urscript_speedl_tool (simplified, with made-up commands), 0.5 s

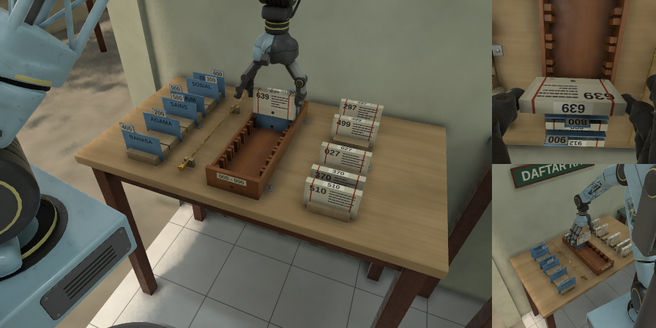R 70 467 858, 0 100 0, -91 0 40, 119, tips 0 -73 177, 30 98 175, 0 69 179, -30 95 176. Base. Camera 613, -1 64 77, 100 2 0

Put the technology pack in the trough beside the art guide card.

speedl(in_tool([-0.004, 0.017, 0.026, -0.01, 0.00, 0.00]), a=5)
rq_move(82)
set_thumb([0.000, 0.000, 0.000])
set_index([0.000, 0.000, 0.000])
set_middle([0.000, 0.000, 0.000])
set_ring([0.000, 0.000, 0.000])
set_base([0.000, 0.000, 0.000])
